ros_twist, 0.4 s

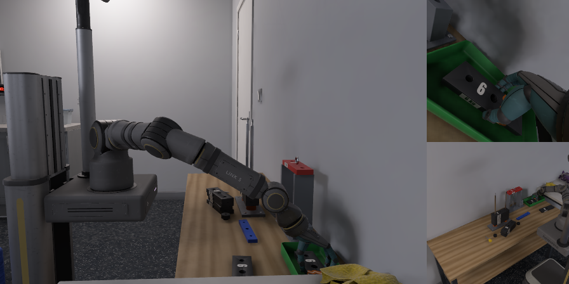R 625 -244 19, 0 0 -100, 100 -10 0, 46, tips 13 11 104, 20 68 105, 6 71 106. Base. Camera 343 -1008 438, 3 99 -13, 100 -4 0

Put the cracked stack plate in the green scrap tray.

twist: {linear: {x: 0.000, y: 0.000, z: -0.005}, angular: {x: 0.00, y: 0.00, z: 0.00}}
gripper: {position: 0.057}
thumb: {thumb_x: -0.001, thumb_y: -0.035, thumb_z: 0.003}
index: {index_x: 0.000, index_y: 0.024, index_z: 0.001}
middle: {middle_x: 0.000, middle_y: 0.025, middle_z: 0.002}
cmd_vel: {linear: {x: 0.000, y: 0.000}, angular: {z: 0.000}}
